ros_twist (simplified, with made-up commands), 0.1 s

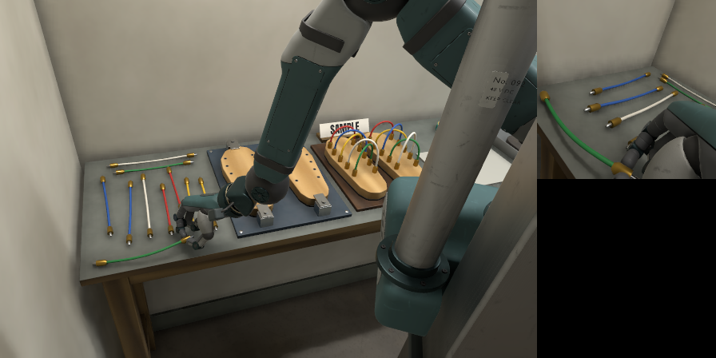R 67 555 8, -34 25 -91, 53 85 3, 1, tips 19 34 106, 19 56 108, 6 44 66. Base. Camera -436 279 612, 77 18 -61, 27 -96 6

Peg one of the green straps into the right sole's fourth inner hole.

twist: {linear: {x: 0.000, y: -0.005, z: 0.182}, angular: {x: 0.00, y: 0.00, z: 0.00}}
gripper: {position: 0.000}
thumb: {thumb_x: 0.000, thumb_y: 0.000, thumb_z: 0.000}
index: {index_x: 0.003, index_y: -0.011, index_z: -0.002}
middle: {middle_x: 0.000, middle_y: 0.000, middle_z: 0.000}
cmd_vel: {linear: {x: 0.000, y: 0.000}, angular: {z: 0.00}}
